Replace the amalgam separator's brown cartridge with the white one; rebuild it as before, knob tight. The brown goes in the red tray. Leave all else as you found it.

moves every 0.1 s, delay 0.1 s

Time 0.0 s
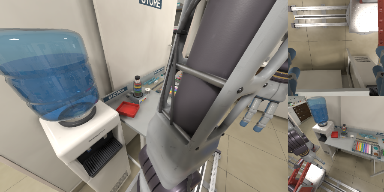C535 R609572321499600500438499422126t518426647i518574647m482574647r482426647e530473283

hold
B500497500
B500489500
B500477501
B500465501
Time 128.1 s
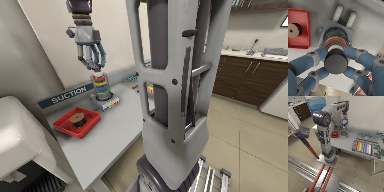C534 R446536360500600501513499599026t519478646i518520646m482520645r482480645e507473287

R500500500500438500500t500499500i500504501m500505501
R500500500500438499500i500501500m500501500r500499500
R500500500500438499500t500501500
R500500500501438500500
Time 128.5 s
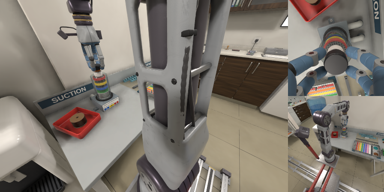C534 R446536360500600500423500564031t519477646i518524647m482524647r482476647e507473287

R500500500500438500500
R500500500500438500500
R500500500500438499500
R500500500501438500500
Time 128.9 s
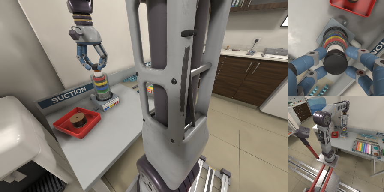C534 R446536360500600500400500491030t519477647i518524647m482524647r482477647e507473287

R500500500501438500500
R500500500500438500500
R500500500500437499500
R500500500501437499500
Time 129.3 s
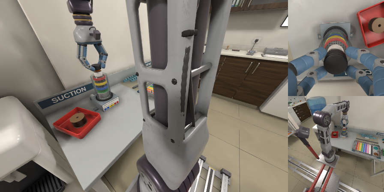C534 R446536360500600499444499417030t519477647i518524647m482524647r482477647e507473287

R500500500501438500500
R500500500500443500500t500504500i500497500m500497500r500503500
R500500500500454499500t500506500i500493500m500493500r500505500
R500500500500473499500i500495500m500495500r500505500
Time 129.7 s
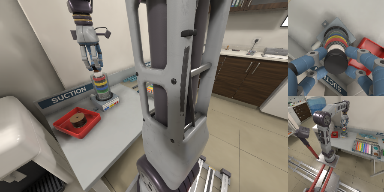C534 R446536360500600500525500403027t519479647i518522647m482522647r482478647e507473287

R500500500500500500500t500501500i500494500m500494500r500505500
R500500500500526501500t500506498i500492497m500492497r500508497
R500500500500546501500t500512495i500483493m500483493r500516494
R500500500500558500500t500515494i500482492m500482492r500517492
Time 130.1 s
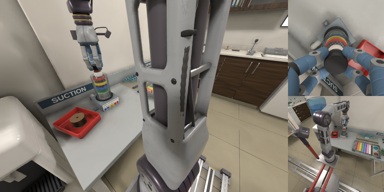C534 R446536360500600500515500401020t519482647i518518647m482518647r482482647e507473287

R500500500500562500500t500513494i500484493m500484493r500516493
R500500500500562500500t499512495i500485494r500515494
R500499500499562501500t499511496m500485494r500514495
R500499500499562501500t499512495i500484493m500484493r500515494
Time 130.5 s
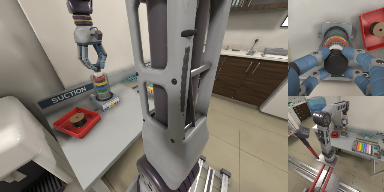C534 R446536360500600500434500425017t519484646i518517646m482517646r482483646e507473287

R500499500500563501500
R500499500500563500500t500513495i500482493m500482493r500517494
R500499500500562500500
R499499500500562501500i500483493m500483493r500516494
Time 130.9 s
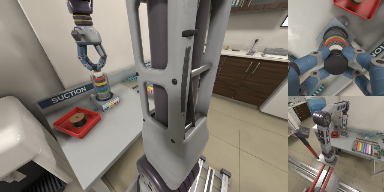C534 R446536360500600500400500505017t519484646i518517646m482517646r482483646e508473287

R500499500500562501500t499512496i500484494m500484494r500515494
R500499500499562501500t499512495i500484493m500483493r500516493
R500499500499563501500i500484494m500484494r500515494
R500500500500563500500t499511496i500486495m500486495r500513495
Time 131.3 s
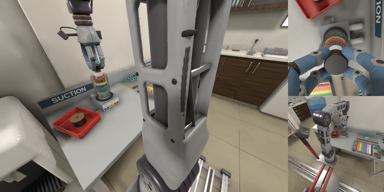C534 R446536360500600500441500581018t519484646i518517646m482517646r482483646e507473287

R500499500500562500500i500485494m500485494r500514495
R499499500500562501500t499510496i500486494m500486494r500513495
R500500500500562501500i500487495m500486495r500512496
R500500500500562500500r500512495
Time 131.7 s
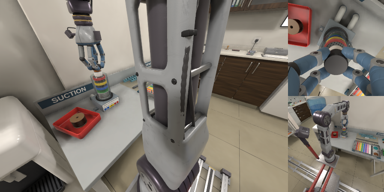C534 R446536360500600500526500596018t519483646i518517646m482517646r482483646e507473287

R500499500500563500500t500510496m500487495r500511496
R500500500500563500500
R500500500500562501500i500486494m500486494r500512495
R500499500500562501500i500487495m500487495r500511496
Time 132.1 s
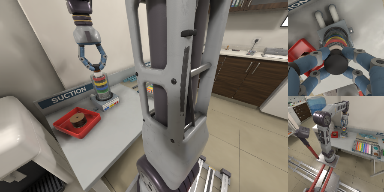C534 R446536360500600500596500529018t519483646i518517646m482517646r482483646e507473287

R500499500500562500500r500512496
R500500500500558500500t500506498i500492497m500492497r500507498
R500500500500547500500t500501500i500499500m500499500r500501500
R500499500500532500500t500499500i500501500m500501500r500499500
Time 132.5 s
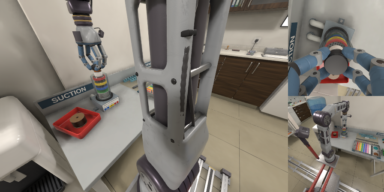C534 R446536360500600500591500458018t519483646i518517646m482517646r482483646e507473287

R500500500500515500500
R500500500500505500500t500499500i500501500r500499500
Rm500501500
Rt500496500i500504500m500504500r500496500
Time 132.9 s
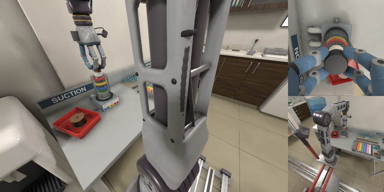C534 R446536360500600500580500440022t519481647i518519647m482519646r482481646e507473287

Rt499491500i500509500m500509500r500491500
R500500500500492500500t499487500i500514500m500512500r500486500
R500500500500480500500t499492500i500508500m500507500r500492500
R500500500500464500500t500504500i500497500m500497500r500503500
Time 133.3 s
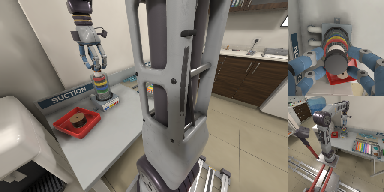C534 R446536360500600500584500446042t518471647i518529647m482528646r482472647e507473287

R500500500500450500500i500493500
R500500500500442500500i500493500m500494500
R500500500500439500500
R500500500501438500500
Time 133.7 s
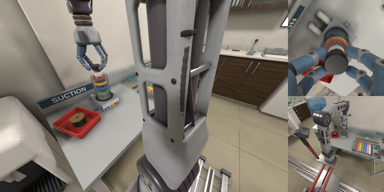C534 R446536360500600500599500516031t518477647i518524647m482524646r482476646e507473287

R500500500501438500500
R500500500500438499500
R500500500500439499500
R500500500500439500500
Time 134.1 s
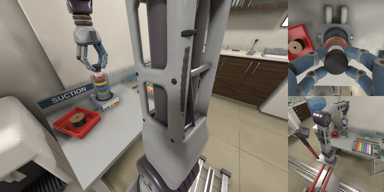C534 R446536360500600500550500587030t518477647i518523647m482523646r482477646e507473287

R500500500500438500500
R500500500501438500500
R500500500501439500500
R500500500500439499500
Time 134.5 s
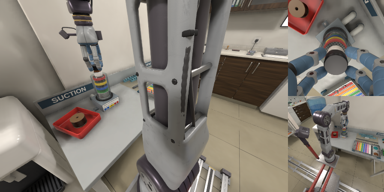C534 R446536360500600501455499589030t518477647i518523647m482523646r482477646e508473287

R500501500500438499500
R500500500500438500500
R500499500500439500500
R500500500500439499500
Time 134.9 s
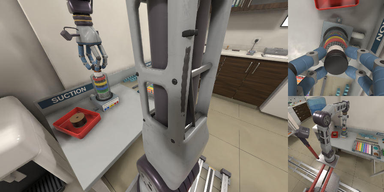C534 R446536360500600500402500521030t518477647i518523647m482523646r482477646e507473287

R500500500501438499500
R500500500500438500500
R500500500500438500500
R500500500500439500500
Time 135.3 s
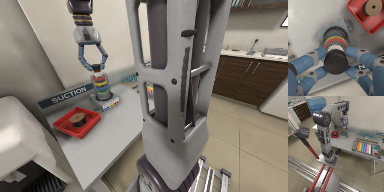C534 R446536360500600500415500447030t518477647i518523647m482523646r482477646e507473287

R500500500501439500500
R500500500501438500500
R500500500501438499500t500501500
R500500500500446499500t500504500i500496500m500497500r500503500
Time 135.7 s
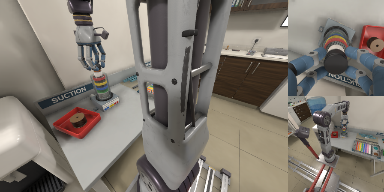C534 R446536360500600500499500400030t518477647i518523647m482523646r482477646e507473287

R500500500500458499500t500506500i500495500m500493500r500507500
R500500500500474500500t500506500i500495500m500490500r500510500
R500500500500489500500t500501500i500495500m500495500r500505500
Rt500510496i500487495m500488495r500512495
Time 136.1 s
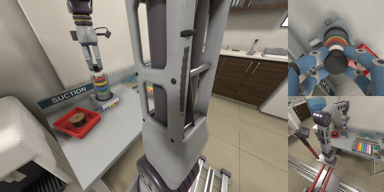C534 R446536360500600500539500408022t519482647i518520647m482519647r482481647e507473287

R500501500500500500500t500524488i500467483m500468483r500532483
Rt500531483i500459474m500459474r500541474
R500499500500506500500
R500499500500515500500t499527485i500461476m500462476r500538476
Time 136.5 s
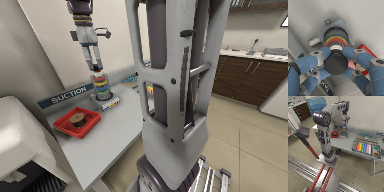C534 R446536360500600500539500408015t520485645i518517646m482516646r482484646e507473287

R500499500500527500500
R500499500500539500500
R500499500500545500500
R500499500500547500500
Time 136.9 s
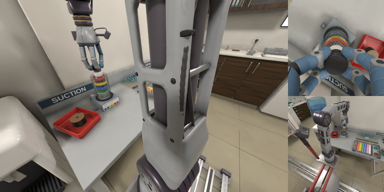C534 R446536360500600499496499400015t520486645i518517646m482516646r482484645e507473287

R500498500500547500500
R500498500500547500500
R500498500500547501500
R500498500500547501500
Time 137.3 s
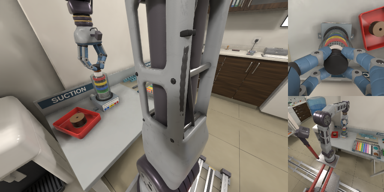C534 R446536360500600500435500424015t520486645i518517646m482516646r482484645e507473287

R500498500500547500500
R500498500500547500500
R500498500500547500500
R500498500500547501500
